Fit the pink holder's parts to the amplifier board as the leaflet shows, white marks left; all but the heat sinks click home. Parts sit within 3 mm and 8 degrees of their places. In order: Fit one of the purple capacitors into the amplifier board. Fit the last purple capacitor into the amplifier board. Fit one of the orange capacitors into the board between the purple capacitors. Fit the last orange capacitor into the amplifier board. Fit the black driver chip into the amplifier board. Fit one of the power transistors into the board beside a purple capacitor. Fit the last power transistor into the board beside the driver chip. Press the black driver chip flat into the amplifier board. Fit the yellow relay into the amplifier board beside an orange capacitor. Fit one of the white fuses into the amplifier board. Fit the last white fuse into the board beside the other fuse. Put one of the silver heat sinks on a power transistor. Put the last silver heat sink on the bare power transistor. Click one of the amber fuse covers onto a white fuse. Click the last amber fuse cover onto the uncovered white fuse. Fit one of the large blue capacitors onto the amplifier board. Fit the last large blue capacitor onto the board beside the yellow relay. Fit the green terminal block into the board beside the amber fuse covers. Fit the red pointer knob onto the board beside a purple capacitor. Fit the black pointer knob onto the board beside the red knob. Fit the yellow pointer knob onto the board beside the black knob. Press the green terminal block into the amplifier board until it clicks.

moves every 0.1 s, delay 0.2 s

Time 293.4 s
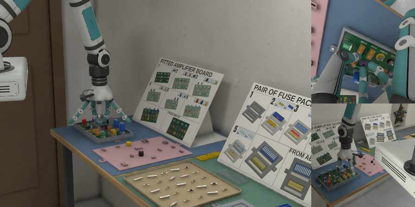C516 R447649709500600501505499600025t500480646i610465632m512516646r488516646l390464632e416495676

R528502461500552499500i504499496
R528502461500551500500
R528503460500551500500
R528503461499552500500
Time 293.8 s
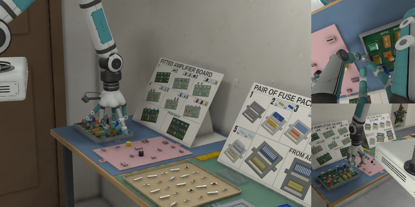C516 R460650692500600500574500567025t500480646i610464632m512516646r488516646l389464631e424495667

R528503461499552500500
R529502461500551499500
R528502461500550499500
R525501465499546499500
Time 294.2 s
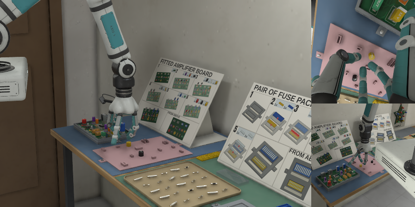C516 R472651675499600500600501495025t500480646i610464631m512516646r488516646l389464631e432497656

R521501471499539500500
R514500481500525500500
R506500490500513499500
R502499496500505499500
